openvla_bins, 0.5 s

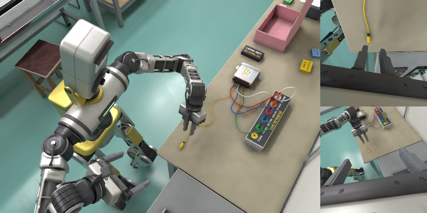R -80 182 782, 65 -18 74, 67 59 -44, 110. L 125 104 1186, -10 80 59, 68 48 -55, 27. Base. Camera 1163, -7 -54 -84

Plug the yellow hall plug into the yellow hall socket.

128 128 128 128 128 128 255 116 148 145 119 76 122 63 128 128 128
